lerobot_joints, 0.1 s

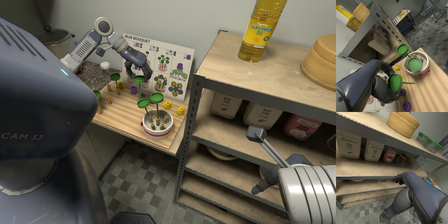R joints 71 93 -51 121 81 -94 61, 422 -241 285, 9 14 -99, 98 -18 7, 96, tips 15 -12 123, 21 106 124, 4 106 125, -13 107 122, -28 104 102. L joints 79 81 -56 89 106 -93 -46, 440 369 237, 11 2 -99, -55 83 -4, 51, tips 15 -13 124, 24 -79 126, 7 -79 125, -10 -43 56, -22 -42 51. Torso joints 620. Base. Camera 97 -196 699, 47 50 -72, 75 -66 3
{"right_j1.pos": 70.7, "right_j2.pos": 93.1, "right_j3.pos": -51.1, "right_j4.pos": 121.0, "right_j5.pos": 81.0, "right_j6.pos": -94.4, "right_j7.pos": 60.8, "right_grip.pos": 100, "right_thumb_x.pos": 15.0, "right_thumb_y.pos": -12.1, "right_thumb_z.pos": 123.1, "right_index_x.pos": 21.1, "right_index_y.pos": 105.6, "right_index_z.pos": 124.2, "right_middle_x.pos": 4.0, "right_middle_y.pos": 106.3, "right_middle_z.pos": 125.3, "right_ring_x.pos": -12.5, "right_ring_y.pos": 106.7, "right_ring_z.pos": 121.6, "right_little_x.pos": -28.1, "right_little_y.pos": 104.4, "right_little_z.pos": 102.2, "left_j1.pos": 79.3, "left_j2.pos": 81.0, "left_j3.pos": -56.1, "left_j4.pos": 89.2, "left_j5.pos": 105.8, "left_j6.pos": -92.7, "left_j7.pos": -45.9, "left_grip.pos": 53, "left_thumb_x.pos": 15.0, "left_thumb_y.pos": -13.4, "left_thumb_z.pos": 124.4, "left_index_x.pos": 23.6, "left_index_y.pos": -78.7, "left_index_z.pos": 125.6, "left_middle_x.pos": 6.6, "left_middle_y.pos": -79.1, "left_middle_z.pos": 125.3, "left_ring_x.pos": -10.0, "left_ring_y.pos": -43.2, "left_ring_z.pos": 55.7, "left_little_x.pos": -21.8, "left_little_y.pos": -41.7, "left_little_z.pos": 51.2, "t1.pos": 620.4, "forward.pos": 0.0, "left.pos": 0.0, "turn_left.pos": 0.0}

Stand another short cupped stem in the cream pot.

{"right_j1.pos": 70.7, "right_j2.pos": 93.1, "right_j3.pos": -51.1, "right_j4.pos": 121.1, "right_j5.pos": 81.0, "right_j6.pos": -94.4, "right_j7.pos": 60.8, "right_grip.pos": 100, "right_thumb_x.pos": 14.9, "right_thumb_y.pos": -12.0, "right_thumb_z.pos": 123.1, "right_index_x.pos": 21.1, "right_index_y.pos": 105.6, "right_index_z.pos": 124.3, "right_middle_x.pos": 3.9, "right_middle_y.pos": 106.3, "right_middle_z.pos": 125.3, "right_ring_x.pos": -12.6, "right_ring_y.pos": 106.7, "right_ring_z.pos": 121.6, "right_little_x.pos": -28.2, "right_little_y.pos": 104.3, "right_little_z.pos": 102.2, "left_j1.pos": 73.2, "left_j2.pos": 82.3, "left_j3.pos": -57.9, "left_j4.pos": 90.3, "left_j5.pos": 104.5, "left_j6.pos": -88.3, "left_j7.pos": -37.5, "left_grip.pos": 37, "left_thumb_x.pos": 15.9, "left_thumb_y.pos": -25.6, "left_thumb_z.pos": 123.3, "left_index_x.pos": 22.9, "left_index_y.pos": -72.6, "left_index_z.pos": 125.0, "left_middle_x.pos": 6.5, "left_middle_y.pos": -72.9, "left_middle_z.pos": 124.1, "left_ring_x.pos": -10.1, "left_ring_y.pos": -43.5, "left_ring_z.pos": 55.4, "left_little_x.pos": -21.1, "left_little_y.pos": -40.8, "left_little_z.pos": 52.0, "t1.pos": 620.6, "forward.pos": -0.1, "left.pos": 0.1, "turn_left.pos": 0.0}
